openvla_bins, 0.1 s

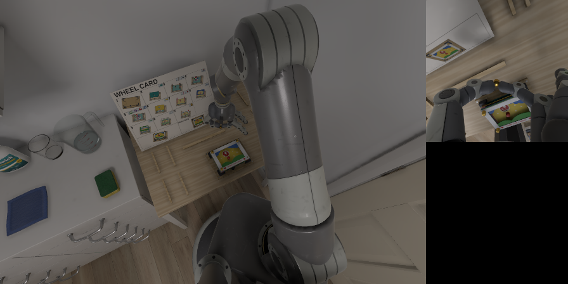R 37 -74 924, 0 46 89, 100 6 -3, 5, tips 0 -16 158, 30 116 164, 0 13 160, -30 116 164. Base. Head 20 62. Camera 861, 0 -47 -88

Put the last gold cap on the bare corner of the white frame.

141 141 119 128 128 128 3 128 128 128 128 128 128 128 128 128 128 128 128 128 128 128 128 128
